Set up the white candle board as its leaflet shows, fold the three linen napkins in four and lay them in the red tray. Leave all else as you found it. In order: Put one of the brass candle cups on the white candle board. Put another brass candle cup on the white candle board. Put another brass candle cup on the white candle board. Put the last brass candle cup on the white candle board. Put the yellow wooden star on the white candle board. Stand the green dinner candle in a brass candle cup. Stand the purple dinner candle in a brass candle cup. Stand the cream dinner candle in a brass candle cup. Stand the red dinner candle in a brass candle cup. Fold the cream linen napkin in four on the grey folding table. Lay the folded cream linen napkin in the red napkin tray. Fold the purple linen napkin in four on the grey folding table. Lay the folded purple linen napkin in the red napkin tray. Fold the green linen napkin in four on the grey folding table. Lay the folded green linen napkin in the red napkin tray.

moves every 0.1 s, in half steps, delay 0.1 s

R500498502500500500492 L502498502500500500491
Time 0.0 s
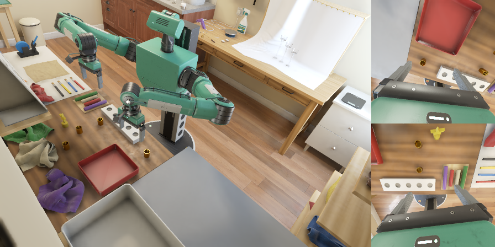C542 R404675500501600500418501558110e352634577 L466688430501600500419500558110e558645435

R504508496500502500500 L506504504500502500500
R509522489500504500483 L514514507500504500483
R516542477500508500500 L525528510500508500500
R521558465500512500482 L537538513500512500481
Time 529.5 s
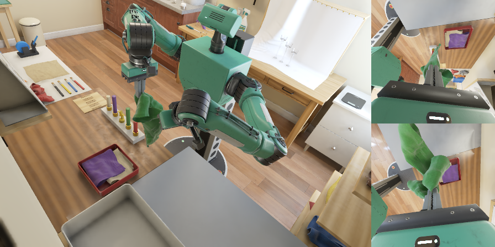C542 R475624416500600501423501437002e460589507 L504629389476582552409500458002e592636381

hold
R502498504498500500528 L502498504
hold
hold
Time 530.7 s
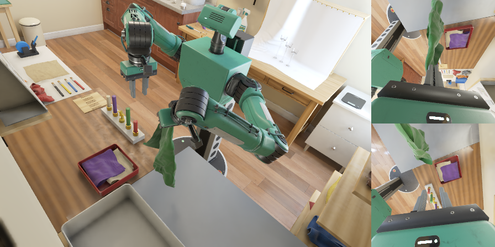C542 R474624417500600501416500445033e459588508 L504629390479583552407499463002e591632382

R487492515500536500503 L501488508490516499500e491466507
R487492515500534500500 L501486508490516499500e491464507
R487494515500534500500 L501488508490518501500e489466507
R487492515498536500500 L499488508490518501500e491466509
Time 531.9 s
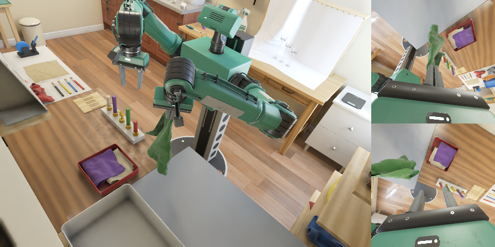C542 R467620424500600501403500523049e457582516 L504622392497593537400495504002e589609389

R491494511498536502503 L499490508490518501500e489480511
R491494509498534502500 L500490506490518501500e491474513
R493494510496534504500 L502488506490518499500e493470516
R493494510496534504500 L502488506490518499500e493468518
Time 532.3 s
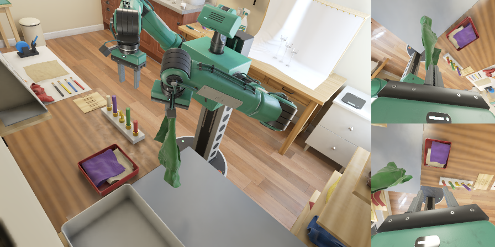C542 R464619426499600499413500549052e457580519 L504620393501595531402496518002e588603391

R493496510496534502500 L499490508490518501500e493470518
R495498508496536502500 L500492506490516501500e491478513
R495498508498536504503 L500492504490516499500e491482511
R493502510498534504500 L500492504490518499500e489482511
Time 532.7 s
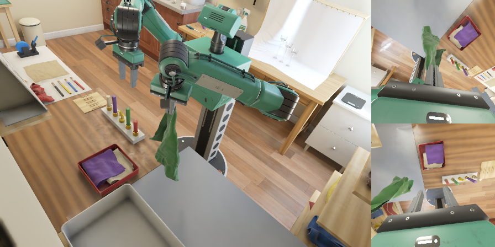C542 R463619427496600497432500573052e459577522 L504618394505597523405498533002e588596395

R493504512496534502500 L500492506490518499500e493480514
R493506514498534496500 L500492506492518501500e495480514
R495508516501532492500 L500492506496520502500e495488510
R495510516501530486500 L500492506498520504500
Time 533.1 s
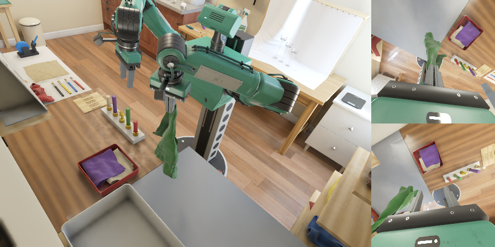C542 R462620429495600496450501587055e459575524 L504617394508598516410500544002e588592398

R497510514501528482500e470520504 L498494506498520504500
R497512516501528480500e460530505 L498496506498520502500e494492506
R495514518502528478500 L498496506498520502500e497484512
R495514520502530478500 L500494506496520504500
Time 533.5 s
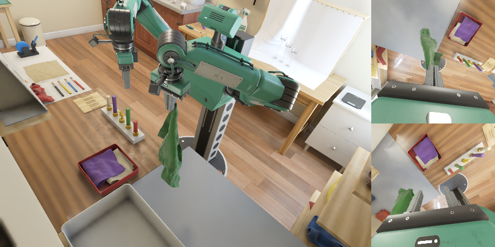C542 R461623431507600497471504596055e453578526 L503617394508599514418498557002e587590399

R497514520503530480500e463528513 L502494506496520504500
R497518518503528480500e457536513 L502496504498520502500
R493518516501528480500e459534515 L500496504500520502500
R493518516501528480500e459536517 L498496506498518502500
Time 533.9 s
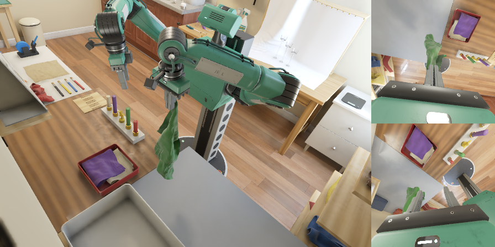C542 R460626435522598496494505600055e445583530 L503616395507599510428498569002e588589400

R497518514501528480500e457542515 L500496506498518502500
R499520512501528480500e457546515 L500496506498520504500
R499520510502528478500e457546517 L500498504498520504500
R500522506498526476500e458546521 L502498502498520502500e500490506
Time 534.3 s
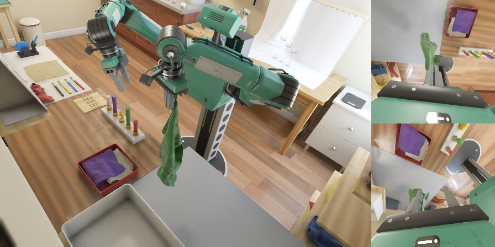C542 R458631437535593491517503599055e435592535 L503615396506599508439497579002e588590399

R500522504492520475500e456554525 L500498504498520502500e501482512
R502520504488516473500e454564529 L500496506498520504500
R502520502486516471500e458564531 L500496504498520504500
R502522498484516471500e460570529 L500498502498520504500
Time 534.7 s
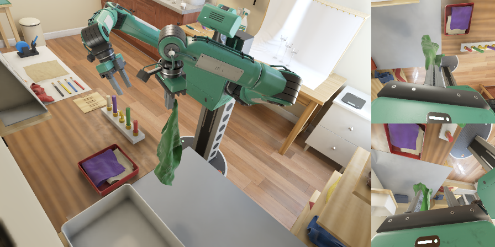C542 R458636438550584480534503594055e426603541 L503615396505600506452497588002e589587401

R502524494484516473500e462576527 L500500502498520502500
R502524494484516473500e466574526 L500498504498520502500
R504524494484516471500e470576526 L500498504498520504500
R504524494484516471500e474580524 L502498504498520504500
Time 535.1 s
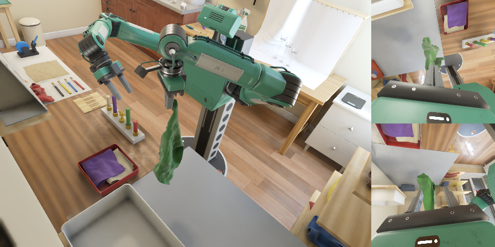C542 R458642436563569464546505589055e417618549 L502615396504600504466498594002e589588400

R505524492484516473500e480576523 L502498504498518504500
R503524492486514473500e484578521 L502498502498518502500
R502524494486514471500e487584517 L502498502498520502500
R502520494486514475500e491576515 L500498504498518502500
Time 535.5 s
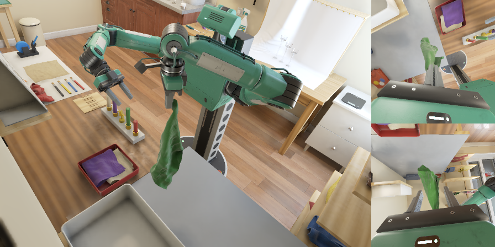C542 R459648434570550449557504582055e413634555 L502615396502600502480499598002e590590400

R502516496488512479500e495568512 L500498504498514502500e498500498
R502512496491508485500e498558506 L502498502498510502500e498498498
R502506498495506490500e500540502 L502498502500506502500
R502504500 L502500502500504502500
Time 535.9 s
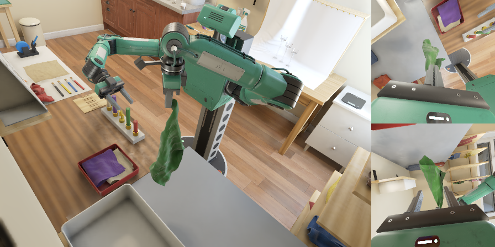C542 R459652433572533439565501576055e411649558 L502615396501600500491500600002e590589399

hold
hold
hold
hold
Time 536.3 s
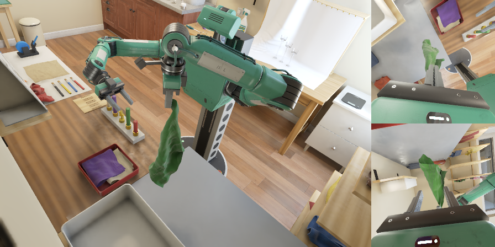C542 R459653432572531437566500575055e411651559 L502615396500600500493500600002e590590399

hold
R502500500 L504500500
R504500498
hold
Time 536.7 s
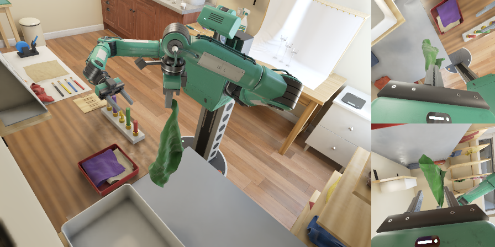C542 R459653432572531438566500575055e411651559 L502616396500600500492500600002e591591399

hold
hold
hold
hold
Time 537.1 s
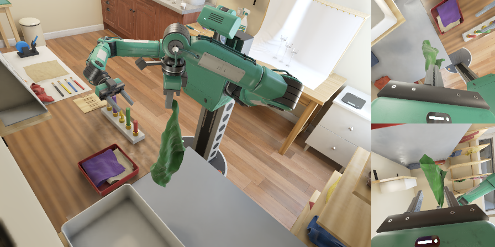C542 R459653432572531438566500575055e411651558 L502616396500600500492500600002e591591399

hold
hold
hold
hold
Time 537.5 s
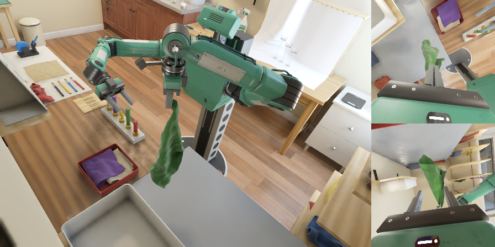C542 R459653432572531438566500575055e411651558 L502616396500600500492500600002e591591399

hold
hold
hold
hold
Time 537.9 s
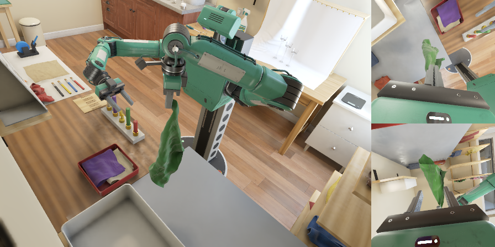C542 R459653432572531438566500575055e411651558 L502616396500600500492500600002e591591399

hold
hold
hold
R504498502489496509500
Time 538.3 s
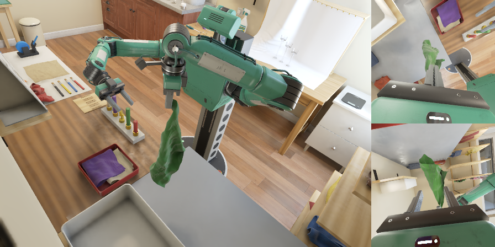C542 R459653432572531438566500575055e411651558 L502616396500600500492500600002e591591399

R508498501479490518496
R510500501466486530500
R512502499457484537497
R514502499453480543500e503522492
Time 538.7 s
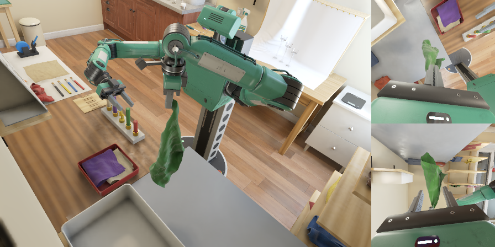C542 R461653432571531437557526578048e411654557 L502616396500600500492500600002e591591399

R514500499451478544497
R514500499449478544500
R514502499449480544496
R514502499449480544500
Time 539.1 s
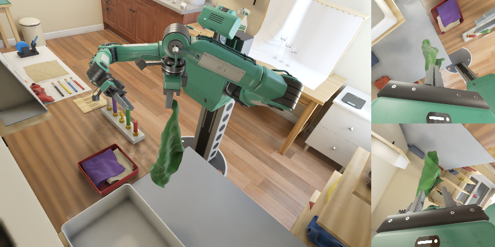C542 R464654431571531437528569567041e412660555 L502616396500600500492500600002e591591399

R514500501448478546500e505522490
R516502499448478546500
R516502499448480546500
R518504499450480546500
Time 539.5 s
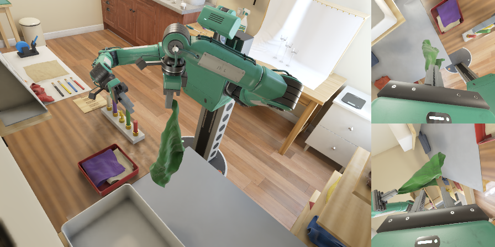C542 R467655431571531436490593535041e413665554 L502616396500600500492500600002e591591399

R518502499450478546500
R518502497450478546500e507518484
R518502497450478546500e507516486
R518502497450480546500e509522487
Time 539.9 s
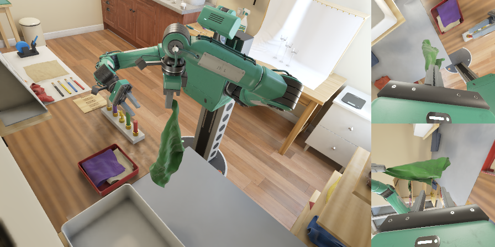C542 R470656430570532436454589495041e415670551 L502616396500600500493500600002e591591399

R518502499450480546500e509522487
R518502499450478546500e509520485
R518502497450478546500e509520485
R520504497450480546500
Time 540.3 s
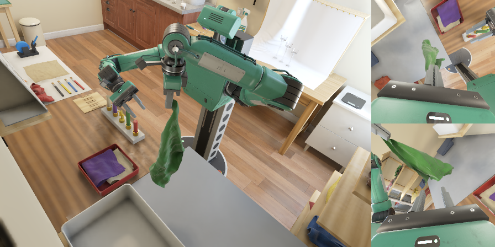C542 R474657429569533435431558456041e417674548 L502616396500600500492500600002e591591399

R524504498452480549500
R526504498452478549500
R526504498452478549500
R526504496452478549500e507510486
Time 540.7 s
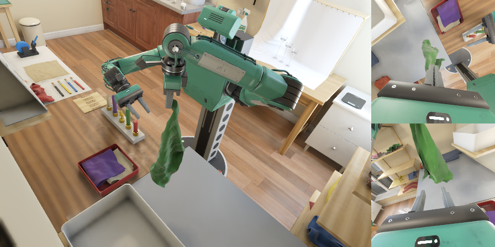C542 R479658428568534434428510431041e419679545 L502616396500600500492500600002e591591399

R526504496452478549500e507506486
R526504498452480549500
R526504498452480549500
R526506496452478549500
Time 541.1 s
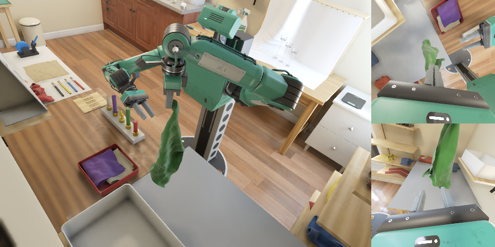C542 R485659427566535433446459426041e420681542 L502616396500600500492500600002e591590399

R526506496452478549500
R528506496454478549500e505504486
R530504496454478549500
R530504496454478551500
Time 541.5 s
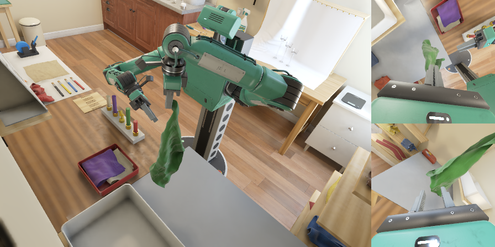C542 R491661425564535432481421441041e422683539 L502616396500600500492500600002e591591399

R530506496456478551500
R530506496456478551500
R530506496454478551500
R530506498454478551500
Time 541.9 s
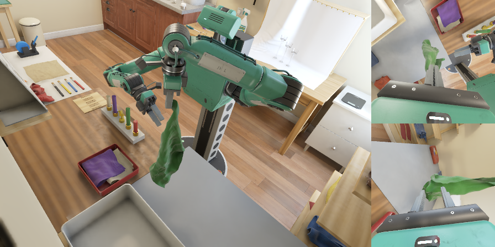C542 R497663424562536431524407472041e424683536 L502616396500600500492500600002e591591399

R530506498456478549500e503492488
R526504498461480543500
R522504498467484538500
R516502499476490526500
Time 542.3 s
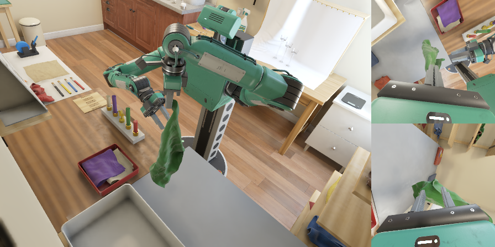C542 R503664422561536429557418507041e424682533 L502616396500600500492500600002e591591399

R512500501485492517500
R506498500491496509500
R502498502
hold
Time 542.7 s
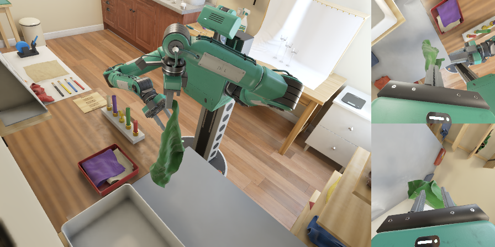C542 R505665422560536428566427518041e425682532 L502616396500600500492500600002e591591399

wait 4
R500496504
hold
hold
R500498502
hold
hold
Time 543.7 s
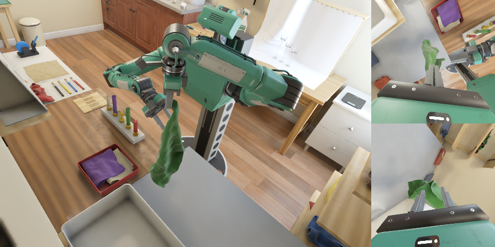C542 R505665422560536428566427518041e425682532 L502616396500600500492500600002e591591399

Re486466505
R502500504e471432514
R502500504e471420514
Re477418510
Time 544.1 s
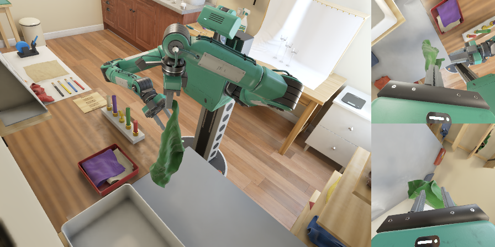C542 R505665422560536428566427518041e421674533 L502616396500600500492500600002e591591399

Re483418507
Re487418507
R502500504502500498500e492416505
Re496420504 Le492506499
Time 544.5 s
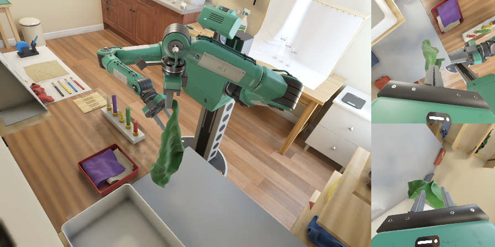C542 R505665422560536428565426518041e417651536 L502616396500600500492500600002e591591399

Re502426500
Re506424498
Re508432499
hold
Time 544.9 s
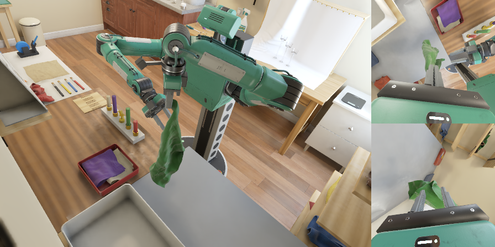C542 R505665422560536428565426518041e417637537 L502616396500600500492500600002e591591399

R502498502
hold
hold
hold
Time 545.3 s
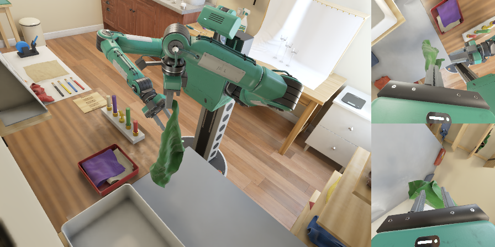C542 R505665422560536428565426518041e418632536 L502616396500600500492500600002e591591399

R506500498500500500497
R511502493e507502482
R513506487e507498481
R517508481500500502494e512500471
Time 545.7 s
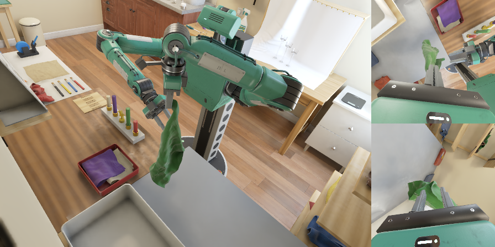C542 R506665420560536428565426518038e418632535 L502616396500600500492500600002e591591399

R520508479e512500471
R522508480500500500497e514500469
R520508479e512500473
R519510481e514502471
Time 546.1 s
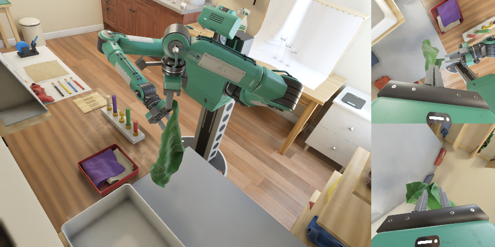C542 R510667415560536429566427518029e421630529 L502616396500600500492500600002e591591399

R517508483e512512473
R515504485498500500497e508520479
R511504491e505518484
R508504497500500500500
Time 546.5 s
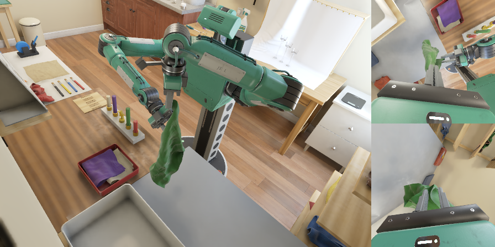C542 R513669411560536428566427518026e424631523 L502616396500600500492500600002e591591399

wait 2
R502498504
hold
R502498504500500500486
hold
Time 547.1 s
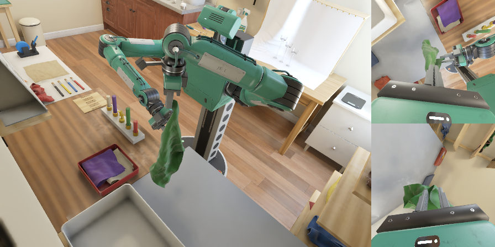C542 R513670410560536429566427518026e425632522 L502616396500600500492500600002e591591399

hold
hold
R504498504500500500494
R504498504500500500494
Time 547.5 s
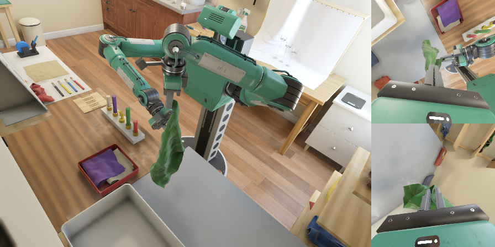C542 R513670410560536429565427518003e424632522 L502616396500600500492500600002e591591399

R502498504500500500495
hold
hold
hold
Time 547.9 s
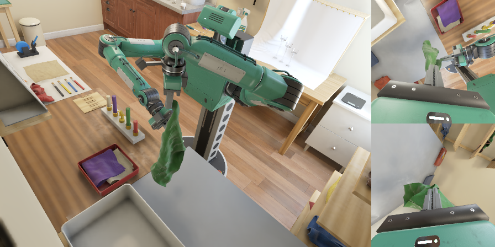C542 R513669410560536429565427518002e424632522 L502616396500600500492500600002e591591399

hold
hold
hold
hold
R506500504
